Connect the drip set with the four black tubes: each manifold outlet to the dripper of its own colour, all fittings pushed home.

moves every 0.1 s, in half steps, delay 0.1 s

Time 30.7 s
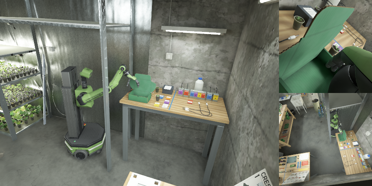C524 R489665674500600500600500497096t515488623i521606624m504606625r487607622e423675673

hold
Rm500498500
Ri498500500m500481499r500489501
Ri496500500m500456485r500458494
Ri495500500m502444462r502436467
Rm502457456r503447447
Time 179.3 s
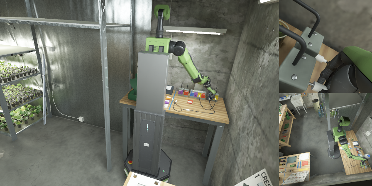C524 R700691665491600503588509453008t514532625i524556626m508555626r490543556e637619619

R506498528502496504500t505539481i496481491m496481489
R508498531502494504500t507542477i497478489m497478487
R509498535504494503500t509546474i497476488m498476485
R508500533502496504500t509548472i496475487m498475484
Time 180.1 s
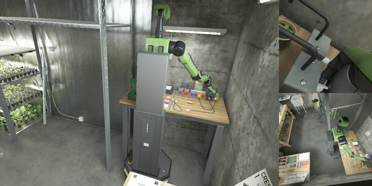C524 R701691668484599502588515454007t511534624i523555626m505556626r490543556e639615628

R507496554508496499500
hold
hold
R507494556t512548470i495474486m498472482
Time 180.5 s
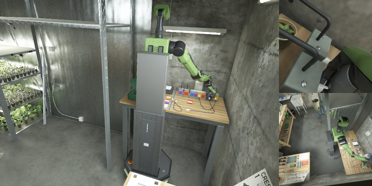C524 R701691668483598502587516454007t510534624i523555626m505556627r490543556e639614631

R509494557510496499500t512549470
R509492557
hold
R507492558510494497500
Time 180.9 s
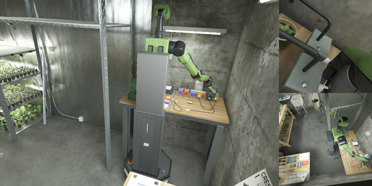C524 R701691669482598502587517453007t510534624i523556626m505556627r490543556e639613632

R505492558
R503494558
R503496558
R505496558
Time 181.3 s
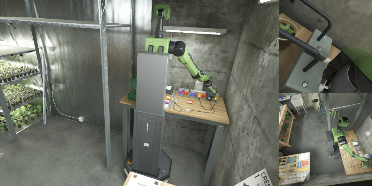C524 R701691669482598502587517453007t510534624i523556626m505556627r490543556e639613632

R507498556
R509496555
hold
hold
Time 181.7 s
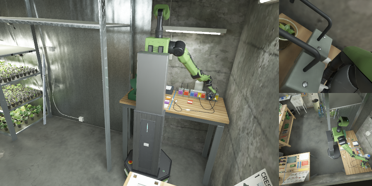C524 R701691669482598502587517453007t510534624i523556626m505556627r490543556e639613632

R509494557
R512492559
hold
R512490559
R508490560
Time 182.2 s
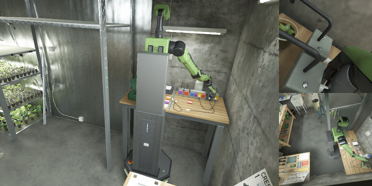C524 R701691669481598501587517453007t510534624i523555626m505556627r490543556e640612633

R504490560
R502494562
R501498552508496499500
R504500544
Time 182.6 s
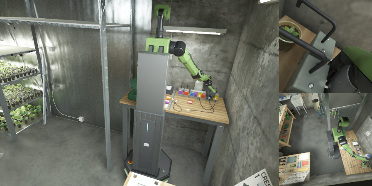C524 R702691671482598502587517454007t511535624i523557626m505557627r490543556e639613633

R507502541
R509500541
R507498541
hold
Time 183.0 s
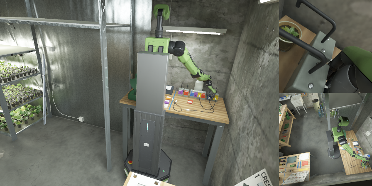C524 R702691671482598503587518454007t511535624i523557626m505557627r490543556e640612634

R509498541
hold
hold
R505500522505496493500
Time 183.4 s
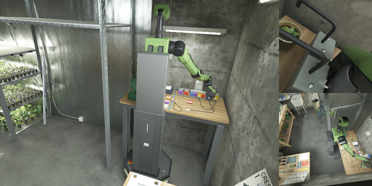C524 R702690671481598503587518454007t511535624i523557626m505557627r490543556e640612634

R502500504504496487500
R501502496503496490500
R501504492501498494500
R501504492501500496500
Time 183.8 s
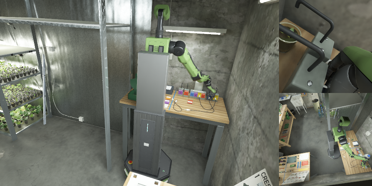C524 R702691671487599503589513456007t513535624i524557626m506556627r490543556e638616627

Rt509549469i493471486
R503504494
hold
Rt509549470m497473483
